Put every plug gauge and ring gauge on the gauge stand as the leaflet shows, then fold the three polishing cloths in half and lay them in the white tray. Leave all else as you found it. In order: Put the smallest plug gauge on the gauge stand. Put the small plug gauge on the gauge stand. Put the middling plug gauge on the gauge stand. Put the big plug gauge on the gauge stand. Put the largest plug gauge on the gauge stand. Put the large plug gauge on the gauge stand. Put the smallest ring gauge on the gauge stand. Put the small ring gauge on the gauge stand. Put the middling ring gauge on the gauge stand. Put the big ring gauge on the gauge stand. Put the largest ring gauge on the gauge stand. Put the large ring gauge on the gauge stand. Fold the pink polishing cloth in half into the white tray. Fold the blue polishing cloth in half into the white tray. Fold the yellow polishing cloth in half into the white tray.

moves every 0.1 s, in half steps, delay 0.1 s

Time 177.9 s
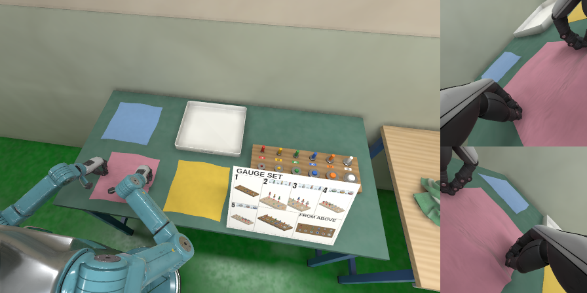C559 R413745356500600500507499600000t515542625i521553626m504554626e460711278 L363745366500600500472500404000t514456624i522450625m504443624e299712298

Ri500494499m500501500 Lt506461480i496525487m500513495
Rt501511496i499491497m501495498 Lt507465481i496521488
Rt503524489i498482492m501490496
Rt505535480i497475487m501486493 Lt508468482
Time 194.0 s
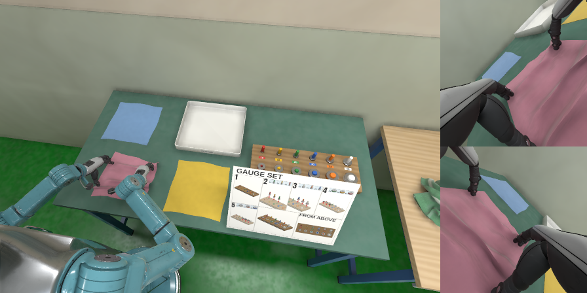C559 R413745356500600502507498600096t515490623i521604625m504607625e460710278 L363745366501600502472502404096t515512622i521396625m504394625e299713297

Rm500498500 Lt501496501m500504500
Rt501504501m500497500 Lt501495501
Rt500503500 Lt501495502m500505501
Rm500496501 Lt501494502
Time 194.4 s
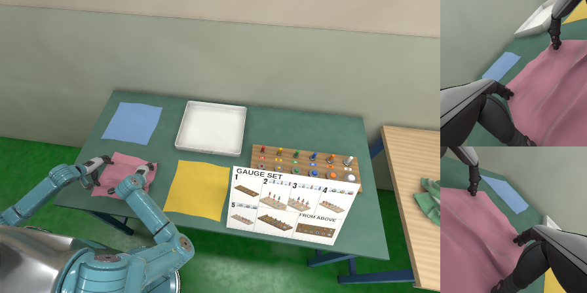C559 R413745356500600501507499600096t516492623i521604625m504607625e460710278 L363745366501600502472502404096t515510623i521396625m504394625e299713297

Lt501492502
Rm500495501 Lt501493501m499506501
Lt501495501
Rm500495501 Lt500497500
Rm500494501 Lt500499500m500506501
hold
Rm500494501 Lm500506501
Rm500494501
hold
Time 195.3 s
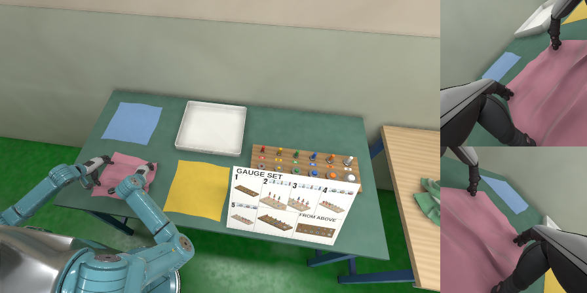C559 R413745357500600502507498600096t516492623i521604625m504605625e460710278 L363745366501600502472502404096t516508623i521396625m504395625e299713297

Rm500493501
hold
Lm500506501
R501506497
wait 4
Rt499502500
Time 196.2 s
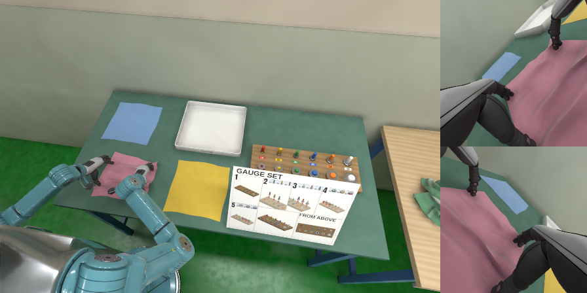C559 R413745357500600502507498600096t515493623i521604625m504604625e460710278 L363745366501600502472502404096t516507623i521396625m504396625e299713297

hold
hold
Lt499498500
hold
hold
Lt499498500m501506500
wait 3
Lm500504501
hold
Rt500501501 Lm500503501
hold
Lm500503501
hold
Rt500501500m500495500 Lm500502501
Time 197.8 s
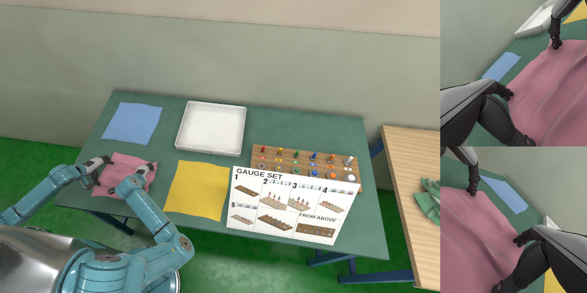C559 R413745357500600502507498600095t516493623i521604625m504603625e460710278 L363745366501600502472502404096t516507623i521396625m504397625e299713297

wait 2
Rt500503501i500498501m500494501 Lt499496502i500503501m499505501
Rt500499500i500502500m500499501 Lt500499501i500499500m499500501
Li500498499m499499501
Rt500499499m500500501 Lt500501499m500498501
Rm500501500 Lm500498500
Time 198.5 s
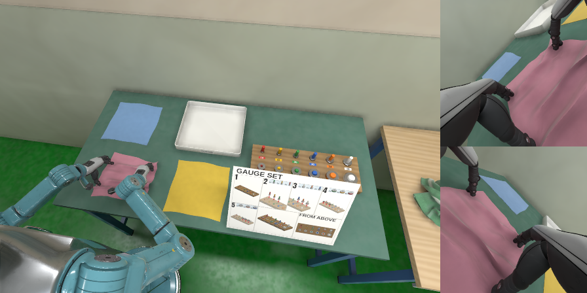C559 R413745356500600502507498600095t516494624i521605624m504603626e460710278 L363745366501600502472502404094t515506624i521397625m504397626e299713297

Lm500497500
Rt501500500m500502500
Lm500496500
Rm500503500
Lm500495499
Rm500504500
Lm500494499
Rm500504500 Lt501501500
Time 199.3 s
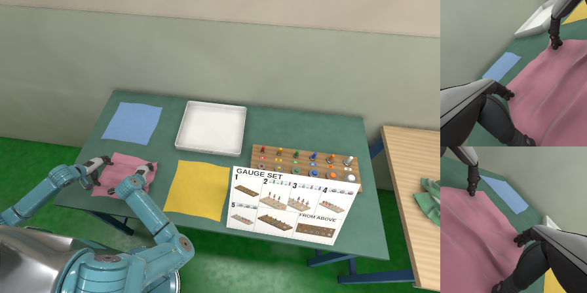C559 R413745356500600502507498600096t516494623i522606624m504605626e460711278 L362745366501600502472502404095t516506623i521398625m504394625e299713297

Rm500505500
Lm499495499
Rm500505500
hold
Rm500505499
Rt502499500 Li500495498m500499500
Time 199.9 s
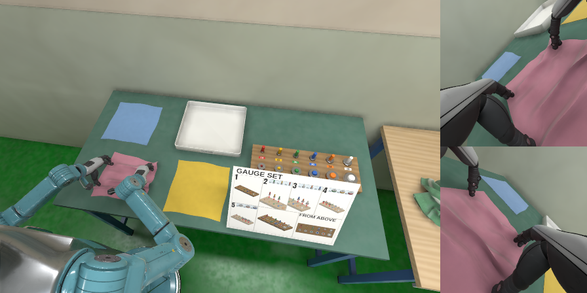C559 R413745356500600502507498600096t516494623i522606624m504606626e460711278 L362745366501600501472502404096t516507623i521398625m503390625e299713297

Li500494498m500501500
Li500493498
Li500493498m501502501
Li500498500m501503501
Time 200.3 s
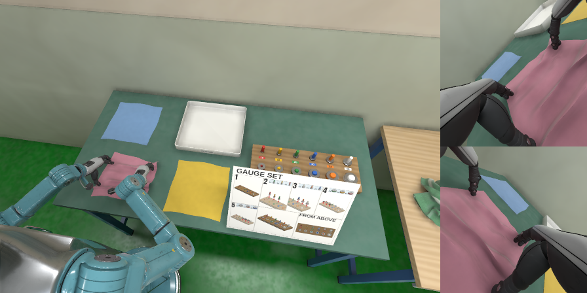C559 R413745356500600502507498600096t516494623i522606624m504608625e460710278 L362745366501600501472501404096t516507623i521394624m504390624e299713297

Rm500501500 Li500501501
Lm500504501
hold
Lm500504501
Rm500501500 Lm501505501
Rm500499500
Lm501506501
hold
Lm500506501
hold
Lm500506501
Rm500499501
Rm500498501 Lt499500500m500506501
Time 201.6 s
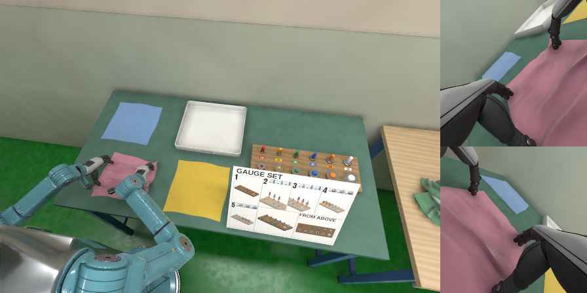C559 R413745356500600502507498600096t516493623i522606624m504607625e460710278 L363745366501600502472502404096t516508623i521394624m504394625e299713297

hold
Lm500506501
hold
hold
Rm500498500
hold
Rm500497500
Rm500497501
hold
hold
hold
hold
hold
Rm500497501
Rt501500500
hold
Rm500496500
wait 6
Rm499497501
hold
hold
hold
Lm500505502
hold
hold
Rm500496501
hold
Lm501505500
hold
hold
hold
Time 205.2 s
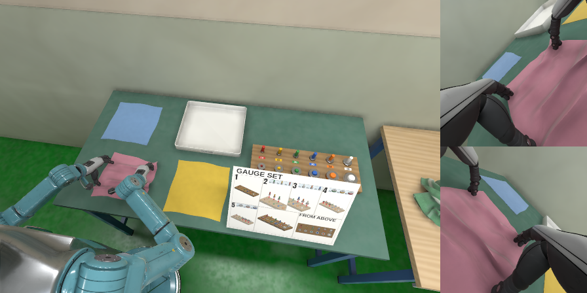C559 R413745357500600502507498600096t516493623i522606624m504606625e460710278 L363745366501600502472502404096t516508623i521394624m504394625e299713297

Lm500504501
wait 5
Rm500497501
hold
Lm500504500
hold
hold
Lm500503501
hold
hold
hold
Lm500503501
hold
Rt502500500
hold
hold
Lm500502501
hold
Rm501496500
hold
hold
Rm500497501 Lm500502500
hold
hold
hold
hold
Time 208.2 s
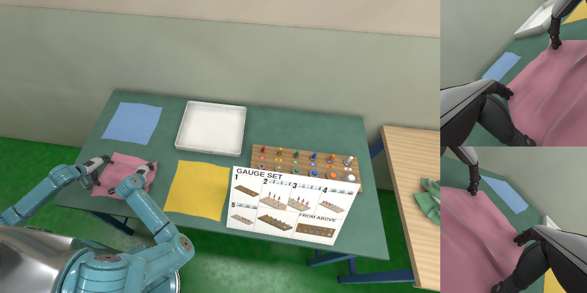C559 R413745357500600502507498600096t516493623i522606624m504606625e460710278 L363745366501600502472502404096t516508623i521394624m504394625e299713297

Rm499497501
hold
hold
hold
hold
Lm500502501
hold
Rm500498500
hold
hold
hold
hold
Lm501501500
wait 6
Lm500502501
hold
hold
hold
hold
Rm500498501
Lm500501500
hold
hold
hold
hold
Rm499498501
hold
hold
hold
Rm500498500 Lt500500499m500502501
hold
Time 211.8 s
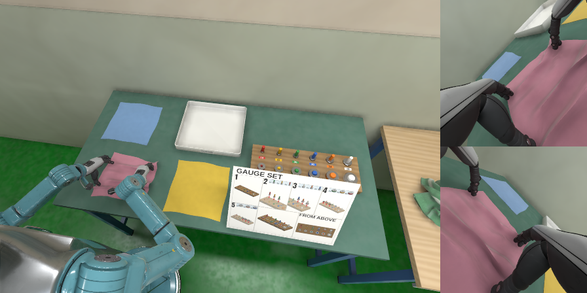C559 R413745356500600502507498600096t517493623i522606624m504606626e460710278 L363745366501600502472502404096t516507623i521394624m504393625e299713297

hold
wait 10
Lt501500501
hold
hold
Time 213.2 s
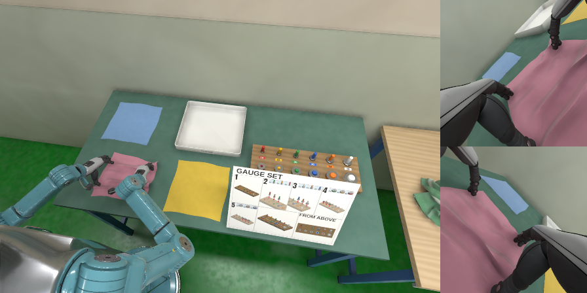C559 R413745356500600502507498600096t517493623i521606624m504606625e460710278 L362745366501600502472502404096t516508622i521394624m504394625e299713297

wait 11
Rt501500500
Lm500502500
hold
hold
hold
hold
Rm500498500
hold
hold
hold
Rm500498501
hold
hold
hold
Lm500502501
hold
hold
hold
hold
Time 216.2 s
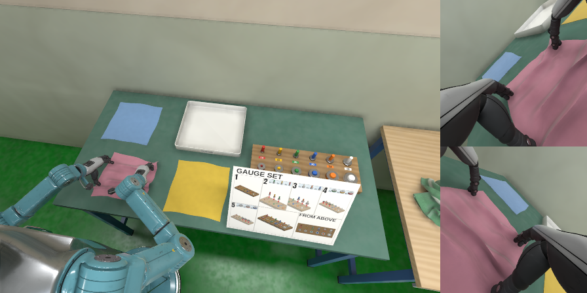C559 R413745356500600502507498600096t516493622i522606624m504607625e460710278 L363745366501600502472502404096t516507623i521394624m504394625e299713297

hold
hold
hold
hold
Rt500501500
Lm499502501
hold
hold
hold
hold
hold
hold
Lm500501500
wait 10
Lm500502500
Rm500497501
Lt501500500
Lm500502501
R502504499 L499504498
R502492499 L499490498
R500476500t499507503i500494501m500496500 L499476498t500494503i500506501m500504500
R500468504t499512502i500488501m500493499 L500468504498500501500t499486503i500513502m500508500
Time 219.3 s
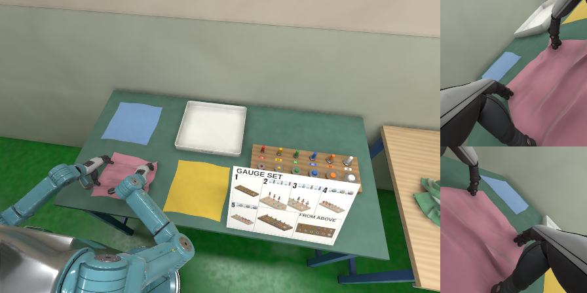C559 R413744356500600501507499600096t517493623i521605624m504604626e460710279 L362744366500600501472501404096t517507623i521394624m504395626e299712298

R501472509496500500500t499513501i500485501m500490499 L502474511t499484501i500516501m500511500e503492524
R501484513t499511500i500487500m500489500 L502484515496500500500t499491499i500513500m500512500
R502492518494498502500t499502499i500494500m500488500 L502494518494500502500t499495499i500509500m500512500
R502498518493498500500t500502500i500495500m500494500 L505498518i500505500m500510500
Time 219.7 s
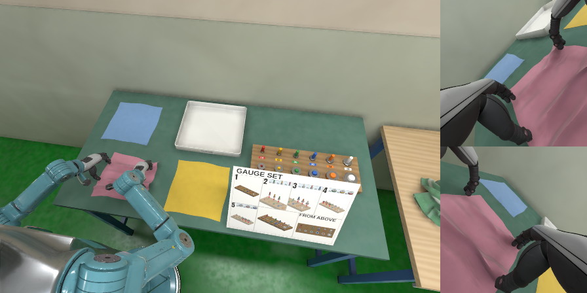C559 R413739358500600499507501600068t515508625i521588625m504593625e460709283 L363739368500600499472499404067t516492625i521412625m504408625e301711303

R503498519493498500500i500497500m500495500 L506498520496502500500m500505500
R503498519t500504500i500496500m500498500 L503498519496502500500t500495500i500503500m500501500
R503498519496500500500t501519498i499488499m500493499 L503498519496500500500t501482498i500511499m500504499
R502500518494500502500t500501500i500499500m500499500 L505500518495500503500t500501500i500499500m500501500
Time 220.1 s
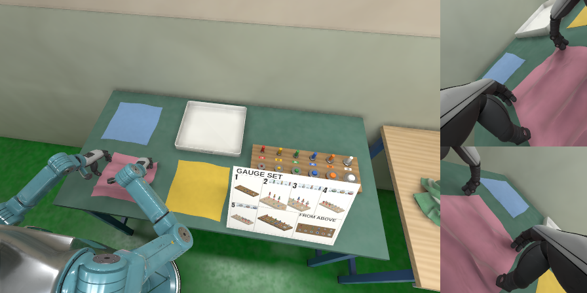C559 R414738362500600495506505600060t515510624i521584625m504586625e458708287 L363739372499600496472495404058t515489625i521417625m504414625e303710307

R502500518493498500500t500496500i500503500m500499500 L505500518495500503500i500497500
R502498518493498500500 L505498518496500500500
R502498518494498502500 L503498519496502500500t500504500
R502500518496498500500 L503500519496502500500
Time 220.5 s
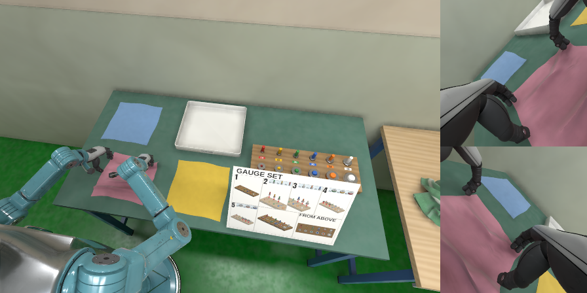C559 R414738366499599489505511599059t515510624i521584625m504584625e457706291 L364738376498600492472492404059t515490625i521416625m504416625e306708311

R502502518496498500500 L503500519496500500500
R501504513496500500500 L503498519497500502500
R503508508 L505498518497500502500
R502510503 L502502515496500500500
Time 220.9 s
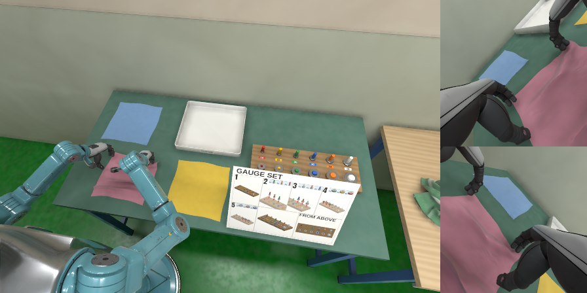C559 R415739369499599486504514599060t515510624i521584625m504584625e456704294 L365738380496599489471488405060t515491625i521416625m504416625e308706315

R500510500 L501506513496500500500
R499512498 L501510509
R500512500 L502510503
R500512500 L500512500
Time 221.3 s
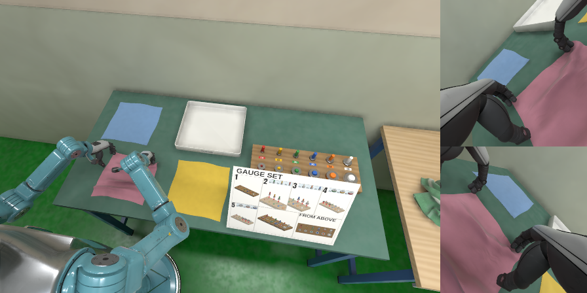C559 R415741369499599486504514599060t515510624i521584625m504584625e456705293 L365740382496599486471486405060t515491625i521416625m504416625e310705316

R500512500 L499512498
R500510500 L499512498
R499510503 L500512500
R500506507 L500512500
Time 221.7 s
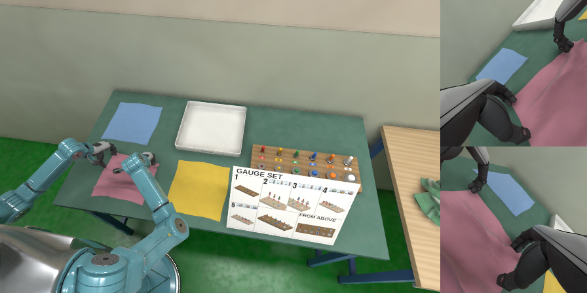C559 R415743369499599486504514599059t515510624i521584625m504584625e455705293 L365742382496599486471486405060t515491625i521416625m504416625e309706315

R501504509 L500512500
R503504512 L502508506
R502504515m500502501 L502506511
R504504517i500504501m500503501 L501504513i500498500
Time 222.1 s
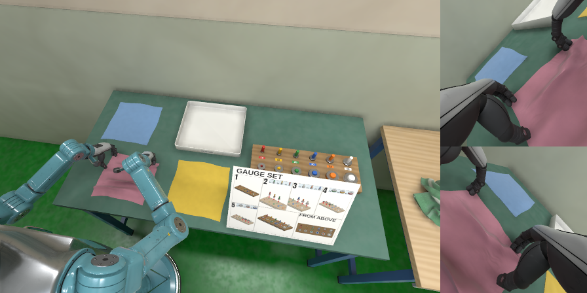C559 R415744371499599486504514599057t515510624i521581625m504583625e455705294 L365744382496599487471486405058t515491625i521418625m504417625e310706315

R504504517i500505501 L501504516
R505504516 L502504518i500495500m500497500
R505504516i500507500m499504501 L504504517i500494500m500496500
R505504516 L502504515
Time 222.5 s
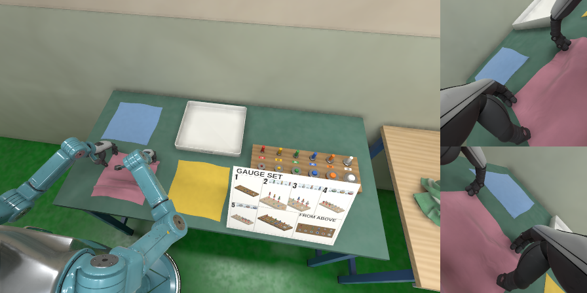C559 R415743374499599486504514599057t515510624i521581626m504583625e454704296 L366744385496599487471486405057t515491625i521419625m504417625e311704317

R504504517i500507499m499504500 L501504516i500493501
R504504517 L502504518e501490513
R504504517i501506499m500504500 L502504518i500493500m499497501e497486518
R504504517i501504500m500504501 L501506516e496486517
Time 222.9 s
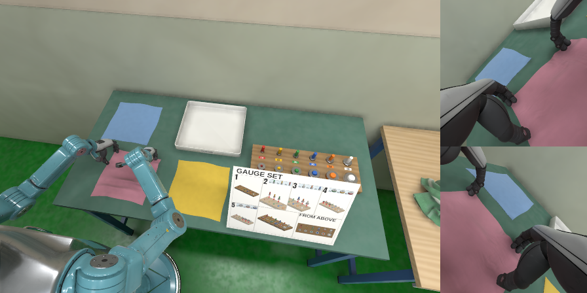C559 R416743377499599486504514599060t515510624i521585625m504584625e453703298 L367743388496599487471486405059t515491625i521418626m504415625e312703320

R502504515 L501506516i500492500e498486515
R504504514m500504501 L501504516i501493500m500498501
R505502516 L501502516i501493500
R503492512i500502501 L500492512
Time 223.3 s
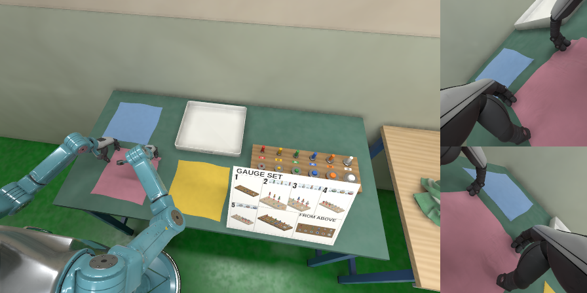C559 R416743379499599486504514599061t515509624i521586625m504584625e452701300 L367743391496599487471486405060t515491625i521416626m504415626e312700322

R500480504 L500478504m500499500
R499474491502500499500i500497500m500501500 L497472488502500499500i500501500
R499476479504500500500m500497499e517502489 L496476472506500498500i500504500m500502499
R496484464509502499500i500497499e523514473 L492488458509500499500i500505500e479528463
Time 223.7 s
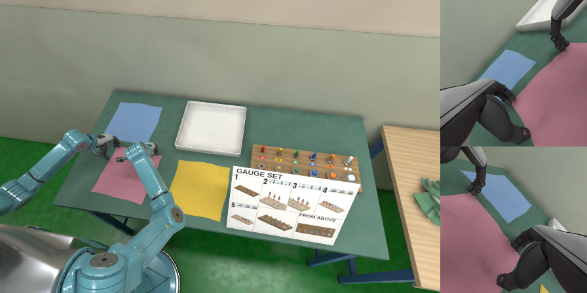C559 R416739379499599487504513599063t515509624i521587626m504588626e454701299 L366739390496599488471487405063t515491624i522411626m504414626e310701321

R495492451512502500500 L490494447511498498500e473534453
R492496443513504499500i500499500m500499500 L489496441512498497500e465530449
R491494444513504499500 L490494443512498497500
R492496453512502500500 L492496450510498496500
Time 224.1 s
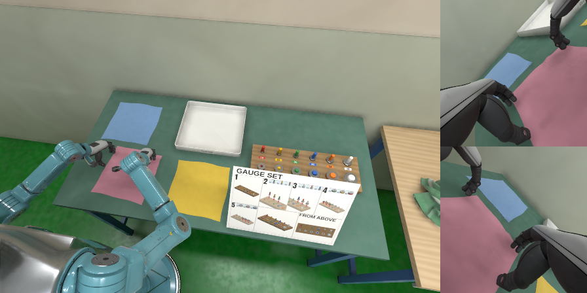C559 R415737369500600496507504600060t515509624i521584625m504585625e458706290 L365737379498600497472496404060t515491624i522415626m504415625e303707311

R496498464507502500500 L494498464508500497500
R499498479 L497500481
R500500493500500500500 L498500494
hold
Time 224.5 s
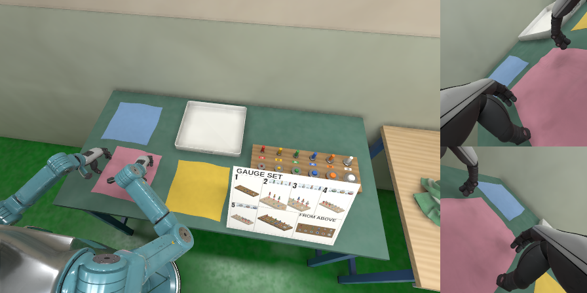C559 R414737363500600501508499600060t515509624i521584625m504585625e460708285 L363737373500600501472501404060t515491624i522415626m504415625e300709306

hold
R497510495500504500500 L503512501500502500500
R496522490500510500500 L506524501500504500500
R495528489500512500500 L507528503500506500500
